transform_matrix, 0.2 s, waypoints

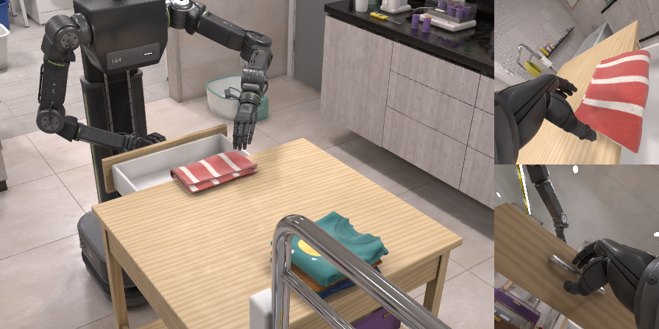R 303 7 737, 94 20 -26, 26 5 97, 34, tips 13 15 104, 17 62 105, 3 62 105, -11 63 102, -23 65 92. L 648 90 896, 19 -19 -96, -68 68 -26, 79, tips 12 7 104, 18 -85 105, 3 -86 105, -11 -86 102, -23 -85 87. Base. Camera 2038 -798 1776, -72 48 -50, 55 83 -1
right matrix: -0.211 0.256 0.944 0.303 0.978 0.055 0.203 0.007 0.000 0.965 -0.261 0.737; gripper: 0.034; thumb: 0.013 0.015 0.104; index: 0.017 0.062 0.105; middle: 0.003 0.062 0.105; ring: -0.011 0.063 0.102; little: -0.023 0.065 0.092
left matrix: -0.707 -0.683 0.186 0.648 -0.708 0.681 -0.188 0.090 0.002 -0.265 -0.964 0.896; gripper: 0.079; thumb: 0.012 0.007 0.104; index: 0.018 -0.085 0.105; middle: 0.003 -0.086 0.105; ring: -0.011 -0.086 0.102; little: -0.023 -0.085 0.087
base: 0.000 0.000 0.000

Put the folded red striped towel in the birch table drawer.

right matrix: -0.211 0.266 0.941 0.279 0.978 0.063 0.201 0.004 -0.006 0.962 -0.273 0.738; gripper: 0.035; thumb: 0.012 0.015 0.104; index: 0.017 0.063 0.105; middle: 0.003 0.063 0.105; ring: -0.011 0.064 0.102
left matrix: -0.707 -0.683 0.186 0.647 -0.708 0.681 -0.188 0.090 0.001 -0.265 -0.964 0.896
